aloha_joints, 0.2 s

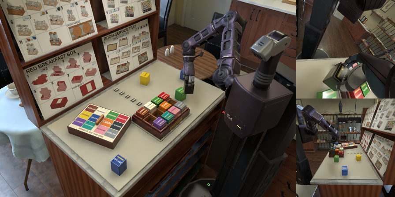R joints 44 142 -96 116 153 -63 -128, 69 -426 175, -2 -1 -100, 40 92 -2, 47, tips 13 9 104, 20 68 105, 6 68 105, -8 34 48, -18 34 44. Torso joints 739. Base. Camera 772 514 994, -33 -70 -64, -91 41 3
[0.773, 2.482, -1.668, 2.019, 2.672, -1.103, -2.239, 0.58, 0.013, 0.009, 0.104, 0.020, 0.068, 0.105, 0.006, 0.068, 0.105, -0.008, 0.034, 0.048, -0.018, 0.034, 0.044, 0.739, 0.000, 0.000, 0.000]

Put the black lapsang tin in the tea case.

[0.873, 2.462, -1.604, 2.112, 2.651, -0.905, -1.842, 0.40, 0.014, 0.031, 0.101, 0.019, 0.058, 0.103, 0.005, 0.056, 0.102, -0.008, 0.034, 0.048, -0.018, 0.034, 0.044, 0.739, 0.000, 0.000, 0.001]
